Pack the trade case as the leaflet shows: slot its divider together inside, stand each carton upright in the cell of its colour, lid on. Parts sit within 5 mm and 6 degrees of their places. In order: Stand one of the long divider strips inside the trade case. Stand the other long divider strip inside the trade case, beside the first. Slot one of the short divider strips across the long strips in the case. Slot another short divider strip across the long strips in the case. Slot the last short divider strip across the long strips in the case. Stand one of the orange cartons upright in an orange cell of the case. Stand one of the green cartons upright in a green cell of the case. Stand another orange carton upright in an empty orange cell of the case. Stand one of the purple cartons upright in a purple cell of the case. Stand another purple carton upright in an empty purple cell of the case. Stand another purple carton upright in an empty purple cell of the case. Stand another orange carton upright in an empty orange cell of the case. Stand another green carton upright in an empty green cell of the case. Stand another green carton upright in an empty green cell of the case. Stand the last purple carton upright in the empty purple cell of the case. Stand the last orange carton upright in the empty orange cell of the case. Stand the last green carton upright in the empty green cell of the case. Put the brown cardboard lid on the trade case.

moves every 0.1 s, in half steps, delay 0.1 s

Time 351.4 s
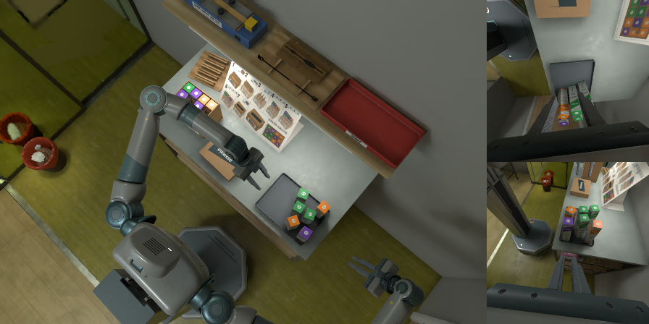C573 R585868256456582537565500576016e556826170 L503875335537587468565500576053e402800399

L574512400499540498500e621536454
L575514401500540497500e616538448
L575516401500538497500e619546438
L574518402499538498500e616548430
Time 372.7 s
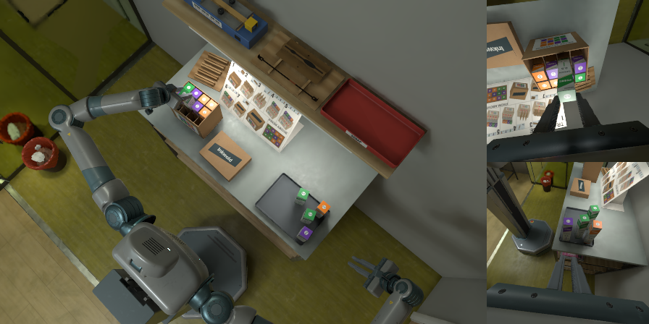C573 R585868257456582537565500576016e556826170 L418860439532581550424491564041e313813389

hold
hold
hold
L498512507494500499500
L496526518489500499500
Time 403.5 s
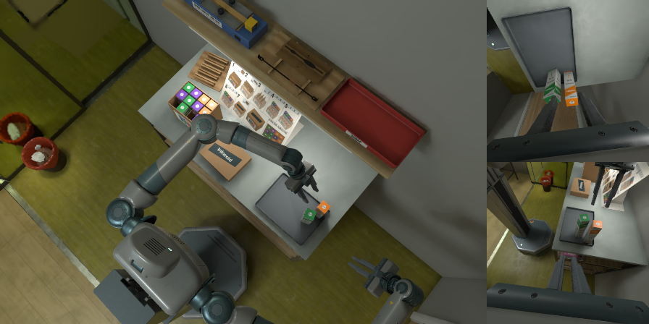C573 R585868256456582537565500576016e555826170 L554880322536587466568501574054e449816374

L565514450
L543514467
L521506484
hold
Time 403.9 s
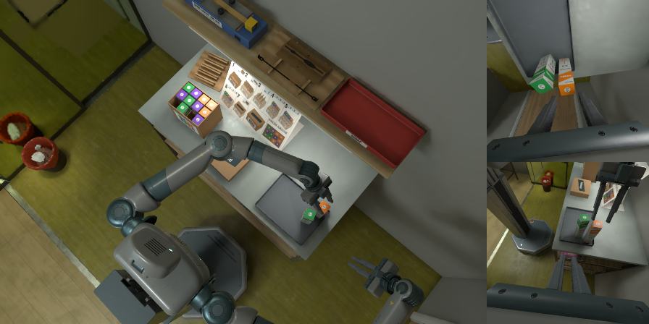C573 R585868256456582537565500576016e556826170 L567883311536587466568500574054e460820360

L497498500
hold
hold
L498510497500502500500e507506489
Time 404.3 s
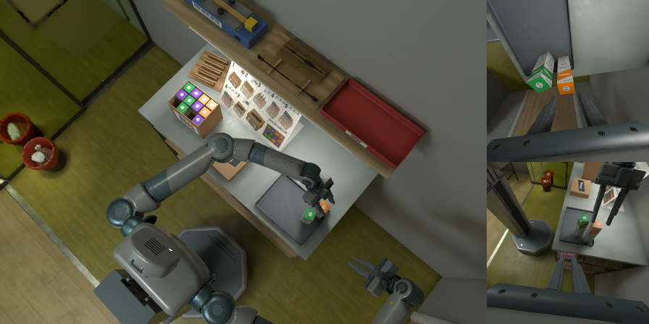C573 R585868257456582537565500576016e555826170 L568884311537587466567500574054e461821359

L499524496
L499532496
L499530498
L497518500
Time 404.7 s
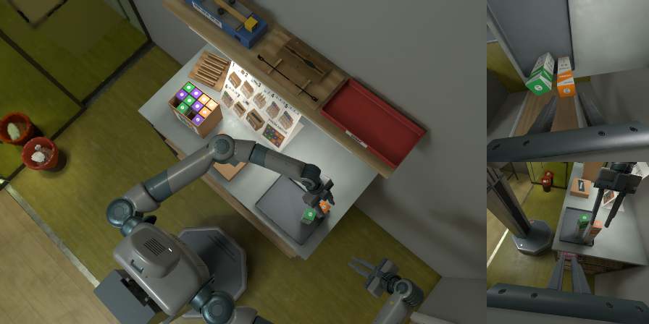C573 R585868256456582537565500576016e555825170 L568887310537587466568500573054e462823358

hold
hold
L496498501500500500484
hold
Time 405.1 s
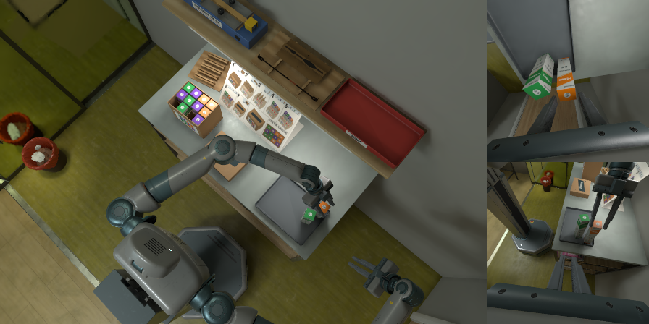C573 R585868256456582537565500576016e555825170 L569890310537587466568500573054e462824358

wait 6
L496498501
hold
hold
L496484501
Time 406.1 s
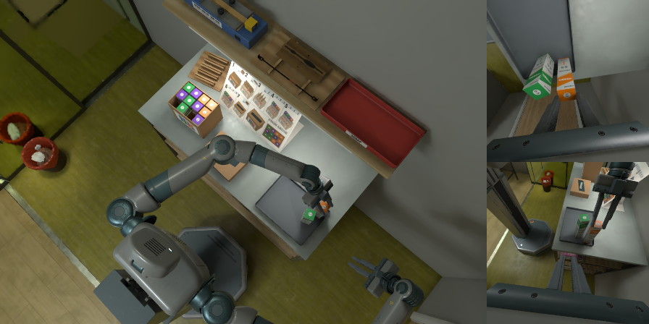C573 R585868256456582537565500576016e555825170 L568890310537587466568500573040e462824358

L494470502
L492450506
L488438514
L477428538e483460521
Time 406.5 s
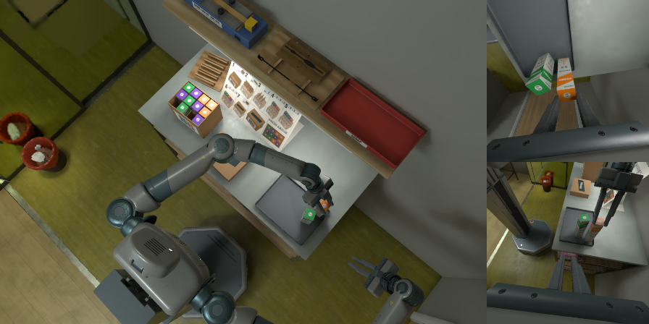C573 R585868256456582537565500576016e555825170 L568885311537587466568500573040e461822359

L461424563e466456541
L444426584e448460560
L432432591e439466568
L422440591
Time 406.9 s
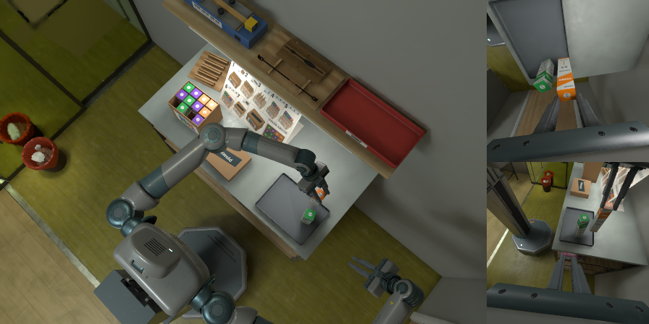C573 R585868256456582537565500576016e555825170 L561872323537587466568500573040e455814367

L413446587
L407454582500500500500
L401460582e413480567
L395466577e406482565
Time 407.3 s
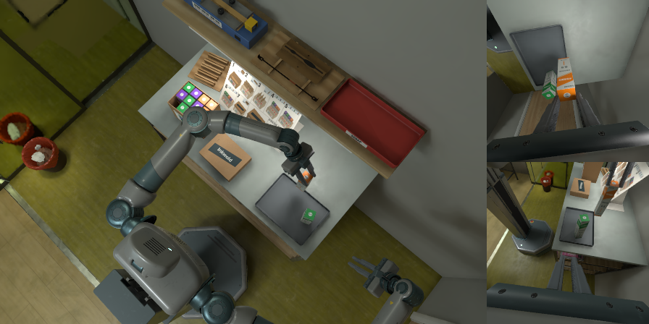C573 R585868256456582537565500576016e555825170 L546862339537587466568500574040e440809381

L391468575e403484560
L388470572e397494557
L387472570498498501500e400494550
L386474568e396496545
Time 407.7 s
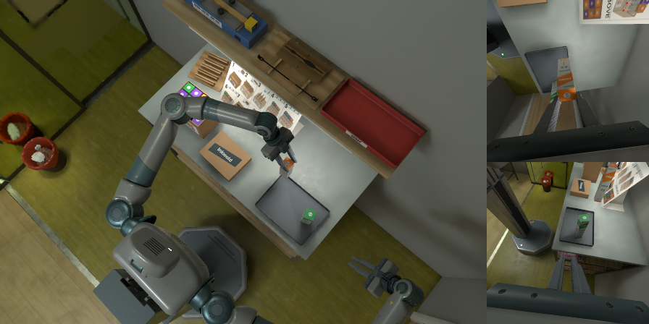C573 R585868256456582537565500576016e555825170 L527857352537586466568499574040e421806393

L386474568e394498539
L385472567501500502500e395500534
L386472566e397500527
L389468566e398498521
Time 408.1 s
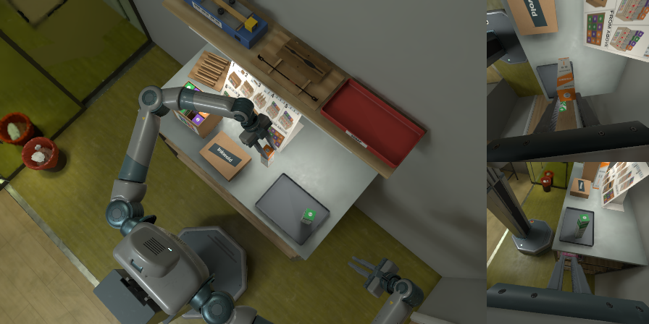C573 R585868256456582537565500576016e555826170 L506852365538587467567500574040e400805401

L390464567e398498516
L390460570498498501500e400502512
L391460572e404500506
L392464573e408502503
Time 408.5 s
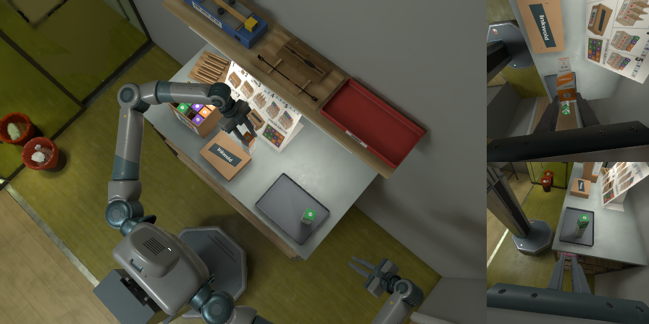C573 R585868256456582538565500576016e555826170 L487846377538586467566500575040e380805405

L394466575e413504499
L394472575e416508497
L391480575e417512494
L391488575e417514491
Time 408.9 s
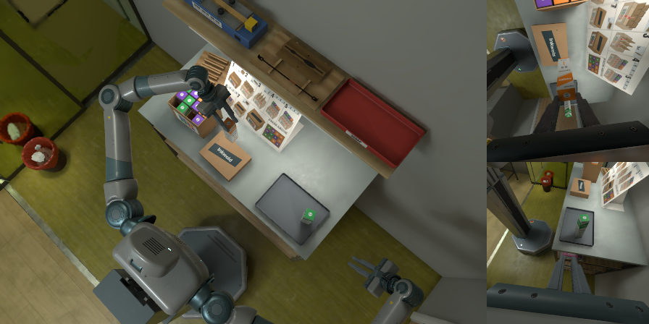C573 R585868256456582537565500576016e555826170 L468840391538586467566500575040e363805405

L388494574
L388498574
L388502574501498502500
L388506574
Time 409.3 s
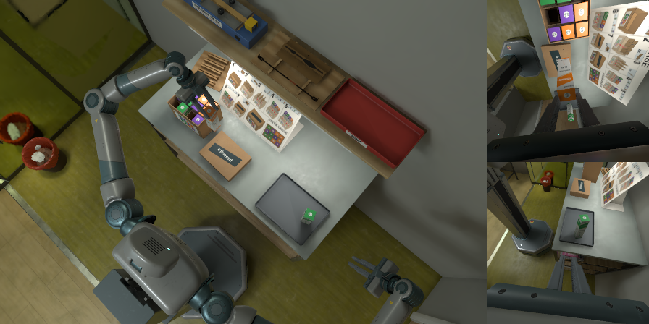C573 R585868257456582537565500576016e556826170 L448839405538586467566500575040e347808403

L388508571e438514482
L393512568e447510483
L404514562
L426518548
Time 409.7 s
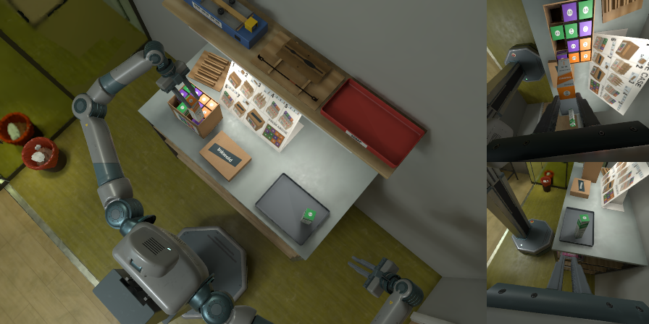C573 R585868257456582537565500576016e556826170 L428841418538587467565500576040e335812399

L449516532
L474510515
hold
hold
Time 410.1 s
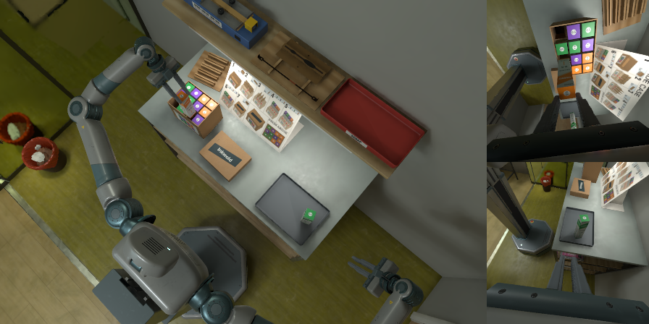C573 R585868257456582537565500576016e556826170 L420844424538587467565500576040e330814398

hold
hold
hold
L500498497
hold
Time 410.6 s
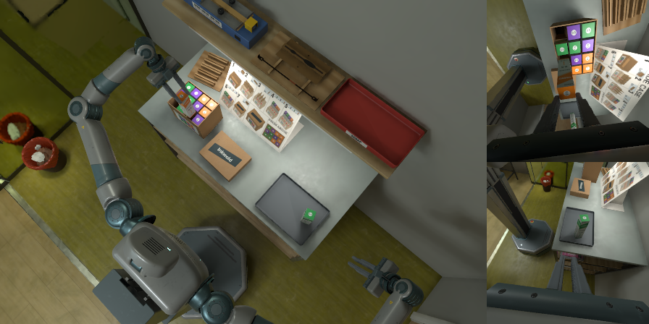C573 R585868257456582537565500576016e556826170 L420844424537587467565500576040e330814398

hold
L498498497
hold
hold
L499508498503500500500
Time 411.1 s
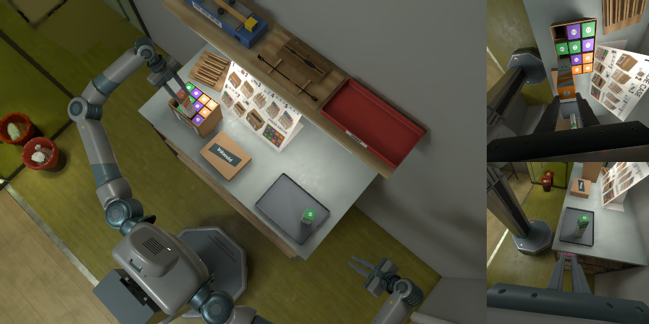C573 R585868257456582537565500576016e556826170 L420844423537587467565500576040e330814398

L503520498505500504500
L505534494507500509500
L507542489509500511500
L506546485507500512500
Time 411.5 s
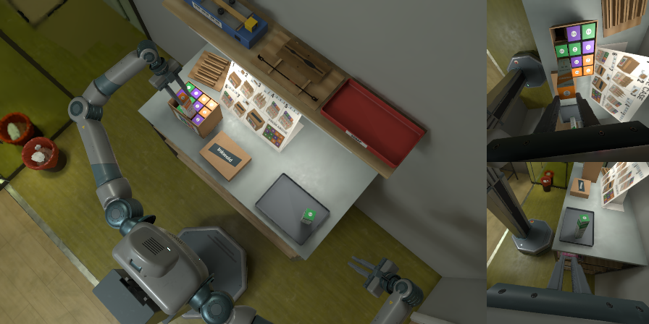C573 R585868257456582537565500576016e556826170 L421849423534589470566500576040e330815398

L503542488507500509500
L499534493505500506500
L499528496
L499522496
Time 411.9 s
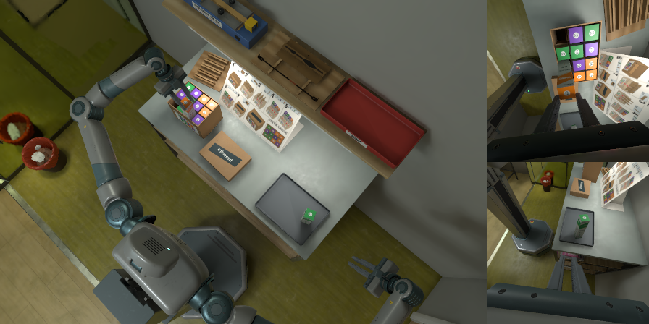C573 R585868257456582537565500576016e556826170 L422856421529592474565501576040e330816398

L504514495
L507510492
L508508491
L504510492
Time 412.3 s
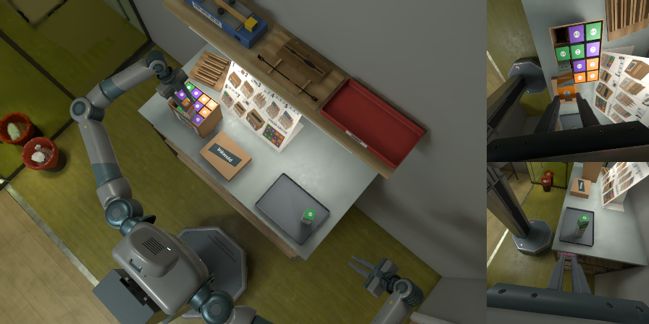C573 R585868257456582537565500576016e556826170 L423859420529592474565501576040e330817398

L501508494
L498506497
hold
hold
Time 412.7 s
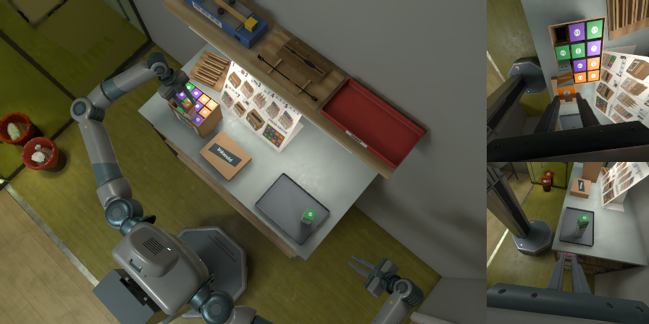C573 R585868257456582537565500576016e556826170 L423861420529592474565501576040e330818398

hold
L495510504498500497500
L489524509495500494500e489508496
L481540515493500491500e482514493
L478552517492500486500e478518492
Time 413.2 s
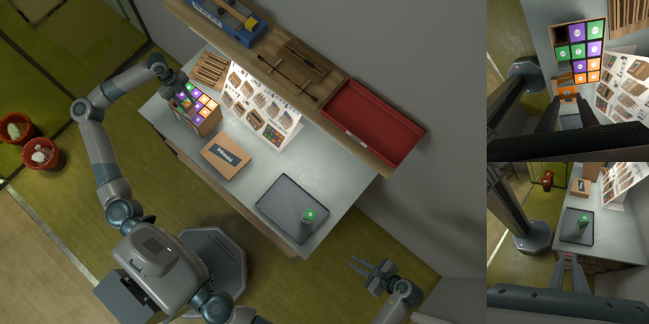C573 R585868257456582537565500576016e556826170 L423863420530591473566501576040e329819398

L483566513
L491576507
L497576502
L499570498
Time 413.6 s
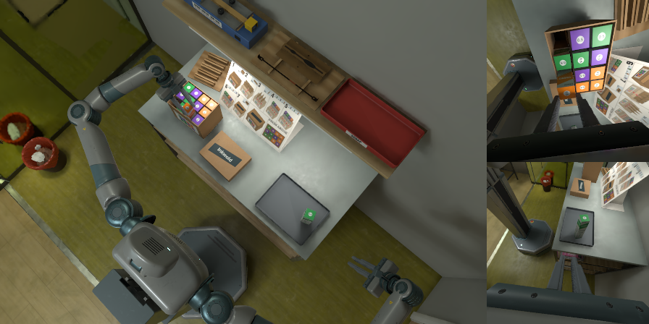C573 R584868257456582537565500576016e556826170 L420874423536588469566500575040e325822396

L498554497
L498538497
hold
L499508498500500500507
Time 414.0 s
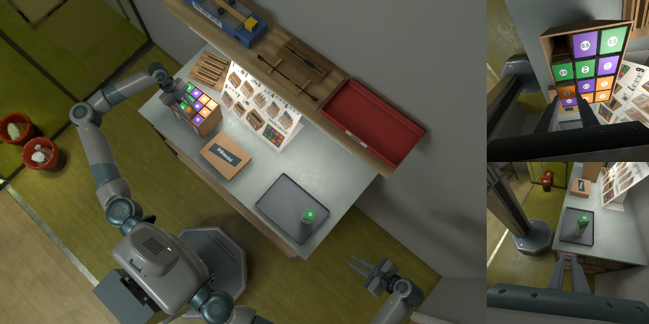C573 R585868257456582537565500576016e556826170 L420885423536588469566500576040e325826396

L499500498
hold
hold
hold
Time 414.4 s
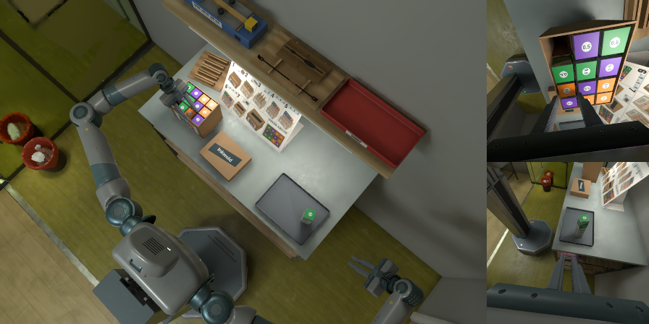C573 R585868257456582537565500576016e556826170 L420887423536588469566500575047e325826396

hold
L502484496
L508472491500498500500
L526468472
L549472452500496500500
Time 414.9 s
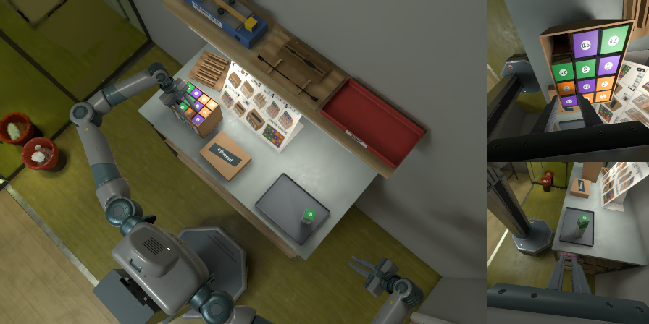C573 R585868257456582537565500576016e556826170 L421885423536588469565500576047e325826396

L571476432499496498500e527490512
L584478419499494498500e538484516
L591480412499494498500
L592482410499494498500
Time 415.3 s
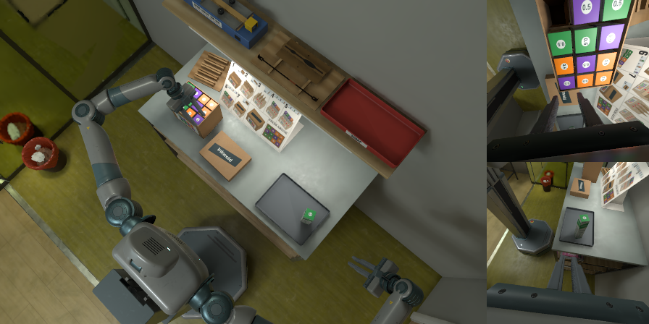C573 R585868257456582537565500576016e556826170 L432880412537588470563500577047e329824398

L594484409499494498500
L594486412499492498500
L594486412499492498500e578486523
L592486410499494498503e584480521
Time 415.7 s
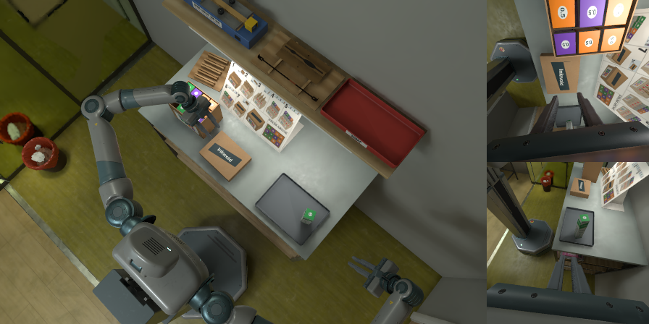C573 R585868257456582537565500576016e556826170 L450878396538588472560500580047e339822402

L592486410499494498500
L592488410499494498500
L594488412499494498500
L594492412499494498500
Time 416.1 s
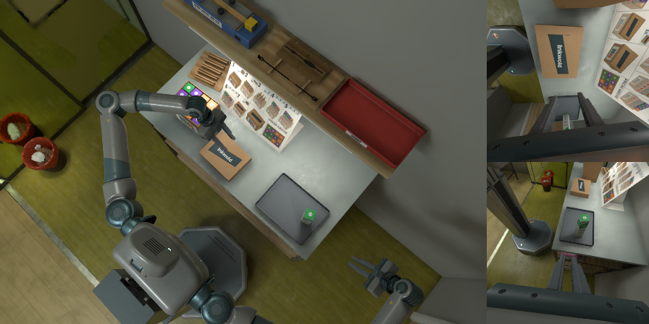C573 R585868257456582537565500576016e556826170 L467875380540588473556500583050e355819406

L594496412499494498500e615486504
L594500412500494497503e616484499
L594502412500494497500e622484491
L594506412499494498500e623490486
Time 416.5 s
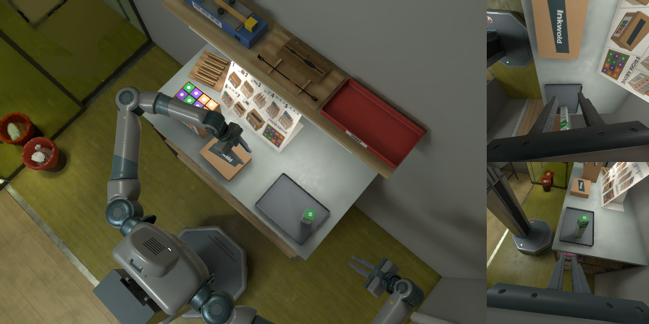C573 R585868257456582537565500576016e556825170 L485875364541588474553500585053e376816407

L594506412499494498500e625494479
L595506414499494498500e623494473
L593506415500494497500e624494464
L593506415500494497500e622498458
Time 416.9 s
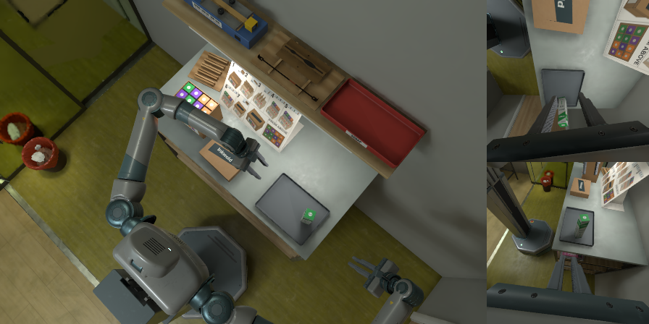C573 R585868256456582537565500576016e556825170 L503876348542587476550500587053e398814403

L592506413500494497500e622500451
L592508413499492498500e615498446
L593508415499492498500
L593508415500494497500
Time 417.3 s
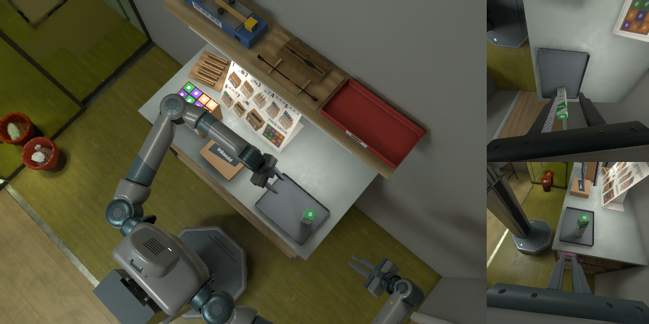C573 R585868256456582537565500576016e555825170 L520878332543587477546500589053e420812395

L595508414500494497500
L593510415500494497500
L589514418500494497500e594514422
L579514426500494497500e584510422
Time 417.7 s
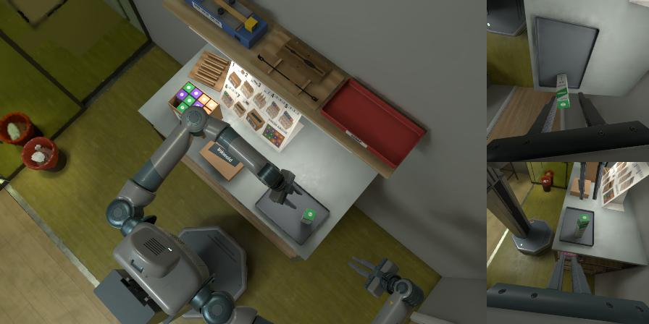C573 R585868256456582537565500576016e556826170 L538880317545587479543500590053e440814382

L560514443
L539512462499496498500
L519508482
L505502494
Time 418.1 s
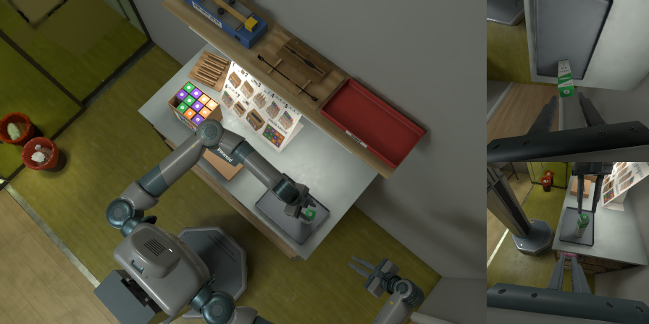C573 R585868256456582537565500576016e555826170 L551883305545587480540500592053e452815370

hold
hold
hold
hold
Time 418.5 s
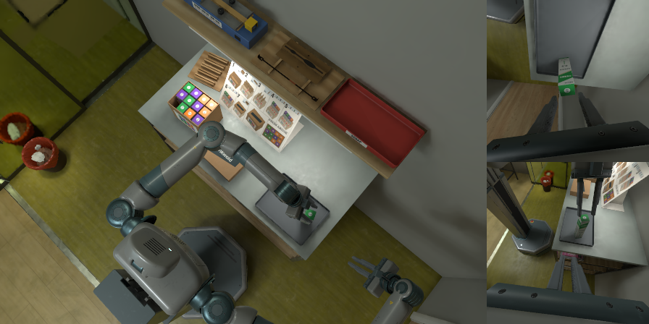C573 R585868257456582537565500576016e556826170 L552884305546587480540500592053e453816369

hold
hold
L497498502
hold
hold
